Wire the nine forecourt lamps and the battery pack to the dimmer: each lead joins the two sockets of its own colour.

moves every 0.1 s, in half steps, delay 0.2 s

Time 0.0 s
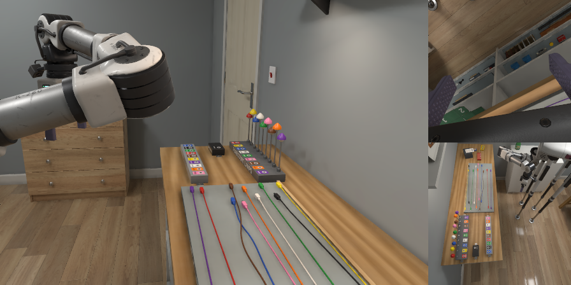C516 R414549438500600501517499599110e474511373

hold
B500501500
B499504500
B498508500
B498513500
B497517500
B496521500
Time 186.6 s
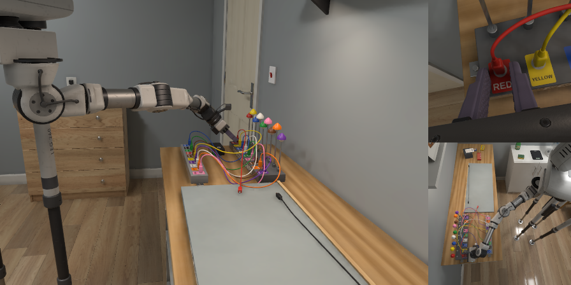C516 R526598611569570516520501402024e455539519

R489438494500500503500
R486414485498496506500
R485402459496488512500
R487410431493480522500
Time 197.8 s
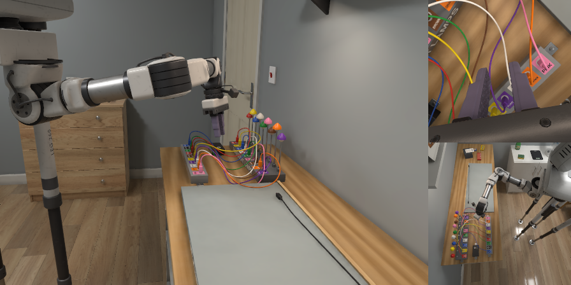C516 R512571519507600497448501414024e475519434

R589502389537550537500
R589504392539550534500
R589506392543552529500
R589510389547552524500
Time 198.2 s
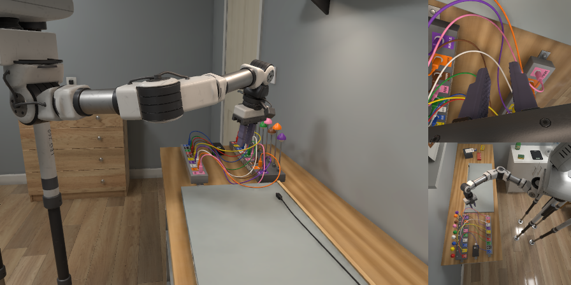C516 R531570496482595526421502439024e472530422

R579526399544546518500
R566550417538538513500
R548570446527526507500
R526582472513514502500
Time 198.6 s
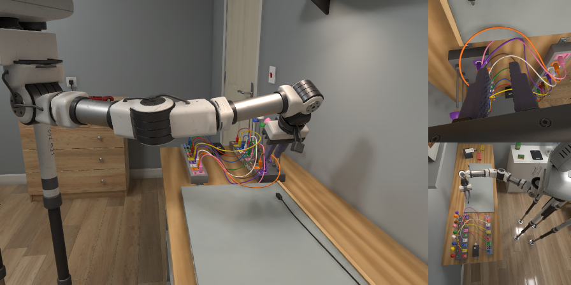C516 R549574473482577562404501471024e471540419

R509574492503506500500
R501554498
R500530500
hold
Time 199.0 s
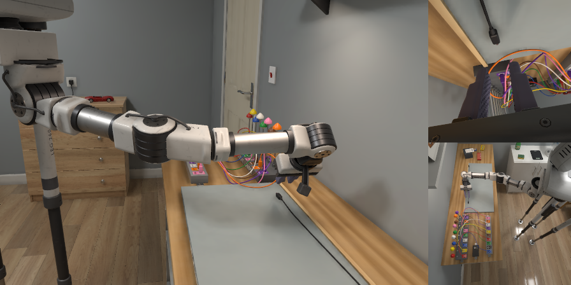C516 R554589468487570570402501481024e471548421

R500502500500500500500
hold
hold
R499506512
R496514522
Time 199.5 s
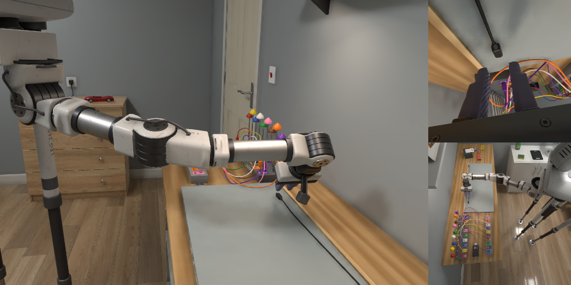C516 R554592467487570570402501481024e471549421

R494526528
R494534528
R497530518
R500520507
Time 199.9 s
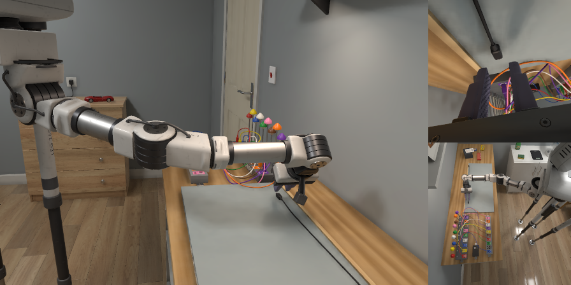C516 R553596472487570570402501481024e470552421

hold
hold
R500500500500500500476
hold
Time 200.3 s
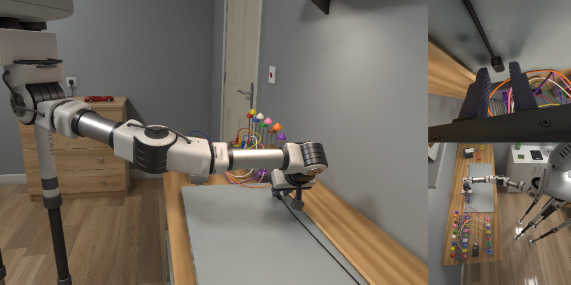C516 R553599474487570570402501481024e470553422

hold
hold
hold
hold
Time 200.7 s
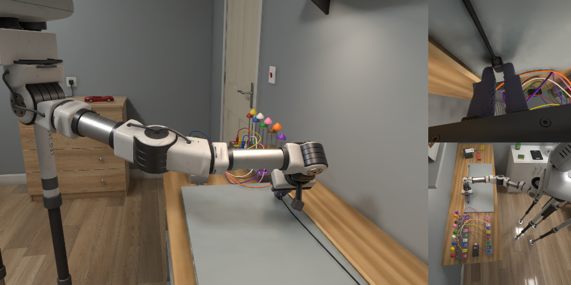C516 R553599474487570570402501481011e470553422

R500484500
R499464502
R499432504498498499500
R496408512496496499500
R486396537485486497500
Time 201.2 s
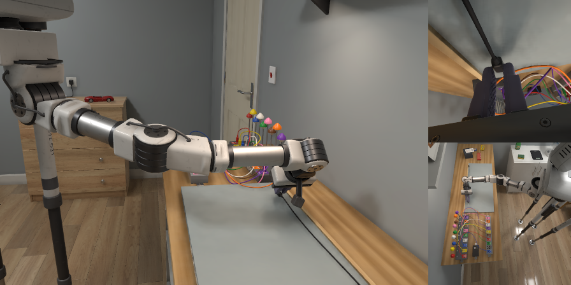C516 R552594474487570570402501481011e470550420

R473402567476474492500
R459430599465462487500
R452460619459454482500e528446573
R448482631455450477500e526450586
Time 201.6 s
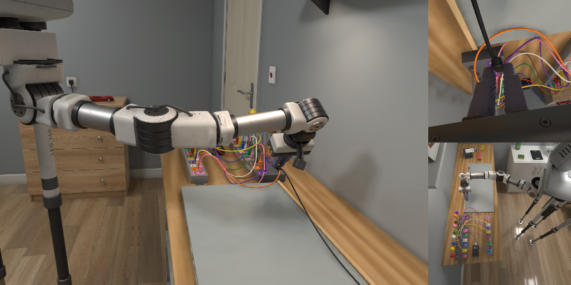C516 R548574484482580558406502467011e474536425

R448494631457450474500
R447498630461450469500
R447500632464448464500
R447498632467448461500
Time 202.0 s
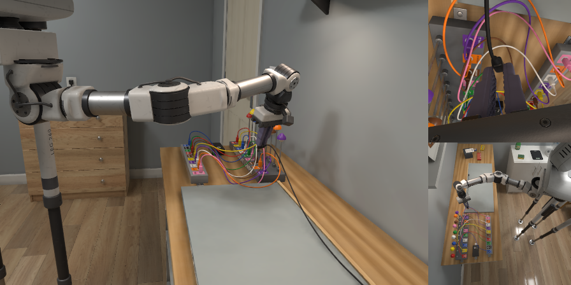C516 R537571511483596522424501435011e478526444

R447498632471450459500
R448498631476450455500
R447500632480450453500
R447500632484450451500
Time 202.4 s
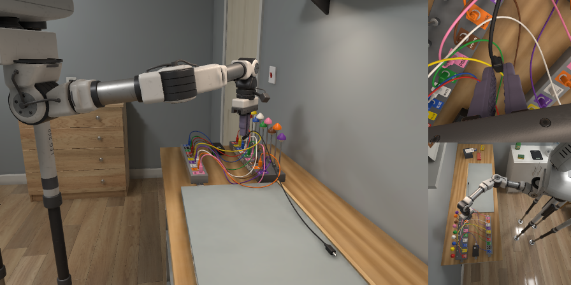C516 R526571540509600497454501411011e478518464

R447500632490448450500
R447502632495448449500
R448510628500450450500
R455534608502458457500
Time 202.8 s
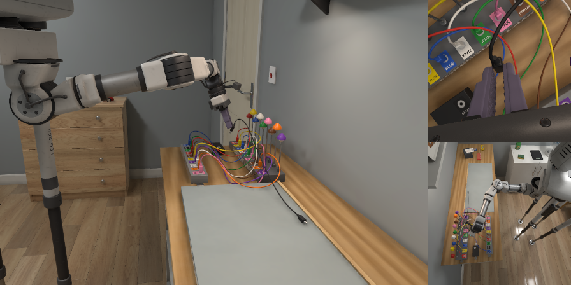C516 R514571568545589497490501401011e473513482

R466558584504468468500
R480578550504480481500
R492582521503490492500
R498564506501496498500
